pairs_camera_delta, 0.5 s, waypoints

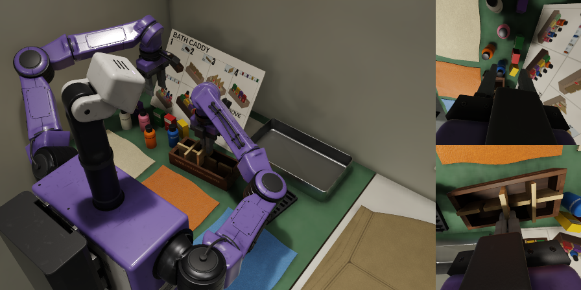R -33 8 1379, 0 71 70, -84 -39 39, 7. L -205 -189 1415, 0 71 70, 64 -54 54, 45. Base. Camera 1062, 0 -71 -70

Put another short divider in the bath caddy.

R: position x=+0 y=+10 z=+10 grip=-7 | L: position x=+0 y=+0 z=+0 | base forward=+0 left=+0 turn_left=+0.0
